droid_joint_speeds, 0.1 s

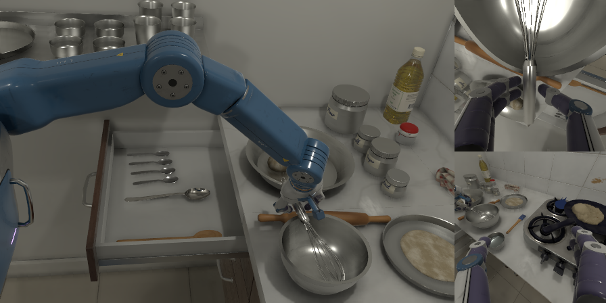R joints 152 36 117 109 -21 -80, 633 -235 441, 74 47 -48, 56 -82 7, 126, tips 0 -75 146, 12 74 147, -12 74 147. L joints 111 -2 61 144 44 -139, 710 306 258, 19 42 -89, -94 -18 -28, 26, tips 0 21 144, 12 -22 147, -12 -22 147. Torso joints 833. Camera 377 -431 967, 16 79 -59, 99 -14 8

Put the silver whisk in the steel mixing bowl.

[0.00, 0.00, 0.00, 0.00, 0.00, 0.01, 0.00, 0.000, 0.000, 0.000, 0.000, 0.000, 0.000, 0.000, 0.000, 0.000, 0.00, 0.00, -0.01, 0.00, 0.00, 0.00, 0.77, 0.000, 0.010, -0.001, 0.000, 0.000, 0.000, 0.000, 0.000, 0.000, 0.000]
